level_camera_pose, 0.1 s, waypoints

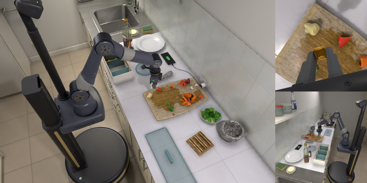R 74 1095 959, 1 100 0, 22 0 97, 20. Base. Camera 1226, -3 77 64, 100 4 0
R519774490501600500522500597020 B500500500

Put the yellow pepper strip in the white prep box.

R504774510501600501510499600018
